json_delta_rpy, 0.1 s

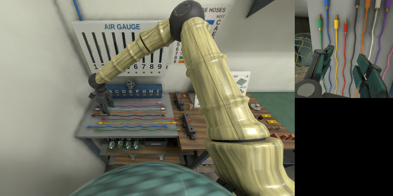R 646 156 998, -1 -1 -100, 90 -43 0, 55. Base. Camera 130 -16 1563, 70 -14 -70, -19 -98 0

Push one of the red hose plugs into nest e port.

{"arm": {"position": {"x": 3.2, "y": 10.8, "z": -13.9}, "rotation": {"roll": -0.4, "pitch": -0.2, "yaw": 4.0}}}
